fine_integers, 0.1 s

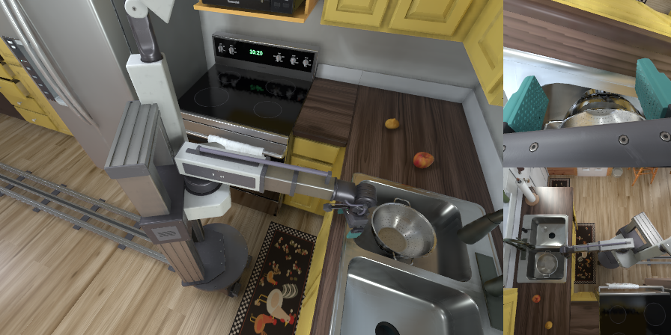R 587 -234 209, -2 0 -100, 5 100 0, 94. Base. Camera 164 -630 1057, 9 65 -76, 99 -14 -1
58718,-23387,20879,-804,-31224,-2,9400,0,0,0

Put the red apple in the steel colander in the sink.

61188,-21992,20975,-3051,-30421,-102,9400,-3,-3,0
